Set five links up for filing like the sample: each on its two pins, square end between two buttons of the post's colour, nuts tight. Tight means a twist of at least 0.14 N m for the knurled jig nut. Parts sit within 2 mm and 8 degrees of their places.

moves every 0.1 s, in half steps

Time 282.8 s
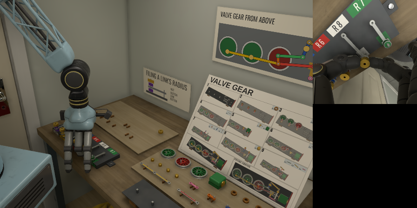C527 R441648451499600500500500400013t500480657i530596676m500517659r470595676e380483432

R500498500500538500500e481510501
R500498500500550500500
R500500500500558500500
R500500500500560500500
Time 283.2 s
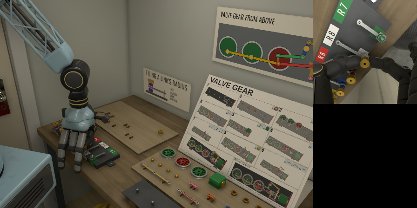C527 R441648451499600501467500406013t500480657i530596676m500517659r470595676e376485433

R500498500498560499500
R497498501500558500500
R496500502500558500500
R499500502500558500500e478516501
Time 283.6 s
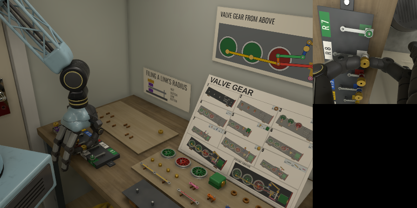C527 R441648451500600500430500429012t500481657i530596676m500516659r470595676e373487433

R499500502500560500500
R499500502500560500500
R500500500500560500500
R500500500500560500500
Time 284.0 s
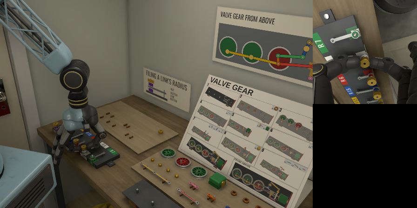C527 R441648451500600501406500466012t500481657i530596676m500516659r470595676e370489433

R499500502498558499500
R499500502498558499500e481514501
R500500500500544500500
R500500500500522500500
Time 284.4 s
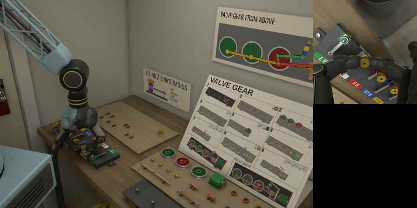C527 R441648451500600500400500504012t500480657i530596676m500516659r470595676e367491433

hold
R500500500500498500500
hold
hold
